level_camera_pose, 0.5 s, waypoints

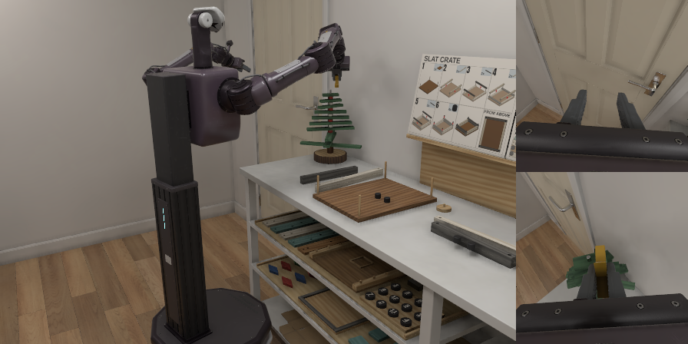R 346 265 2188, 12 71 69, 98 0 -18, 14. L -79 246 2524, 57 43 70, 78 0 -63, 44. Base. Camera 668, -1 30 95, 100 4 0
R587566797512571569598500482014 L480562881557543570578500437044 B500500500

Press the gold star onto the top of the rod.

R587566800513571569598500482000 L480561881557543570578500437044
